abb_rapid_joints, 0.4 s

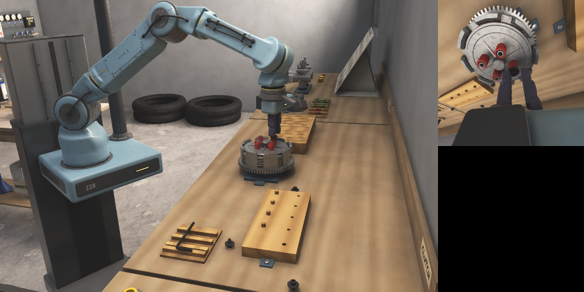R joints -44 48 -27 69 -2 81 161, 604 312 113, 0 0 -100, -22 97 0, 16. Torso joints 482. Base. Camera 1305 -438 460, -73 59 -35, 64 77 -5
MoveAbsJ [-43.5,47.8,-26.9,68.6,-2.2,80.8,160.7], vmax, fine, tool0;
g_MoveTo 16.2;
Set_torso [482.2];
Set_base [0.0,0.0,0.0];

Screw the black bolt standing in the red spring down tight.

MoveAbsJ [-39.0,47.1,-18.4,67.6,-8.4,79.8,132.1], vmax, fine, tool0;
g_MoveTo 25.8;
Set_base [-0.1,0.0,0.0];
